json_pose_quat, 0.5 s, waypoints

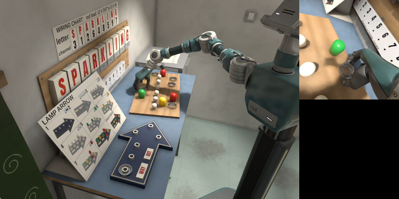R 309 -681 29, 1 0 -100, 100 8 1, 47, tips 15 17 124, 24 79 125, 6 79 125, -10 40 62, -21 39 57. Base. Camera 809 443 758, -37 -75 -55, -90 42 3
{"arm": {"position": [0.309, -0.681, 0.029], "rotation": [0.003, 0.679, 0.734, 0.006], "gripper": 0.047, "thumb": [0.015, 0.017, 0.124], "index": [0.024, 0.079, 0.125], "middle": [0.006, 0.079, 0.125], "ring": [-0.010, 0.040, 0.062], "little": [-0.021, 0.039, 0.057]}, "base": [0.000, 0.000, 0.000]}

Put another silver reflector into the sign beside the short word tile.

{"arm": {"position": [0.310, -0.680, 0.044], "rotation": [0.006, 0.676, 0.737, 0.006], "gripper": 0.032, "thumb": [0.016, 0.036, 0.121], "index": [0.023, 0.067, 0.124], "middle": [0.006, 0.067, 0.123], "ring": [-0.010, 0.041, 0.057], "little": [-0.021, 0.039, 0.053]}}
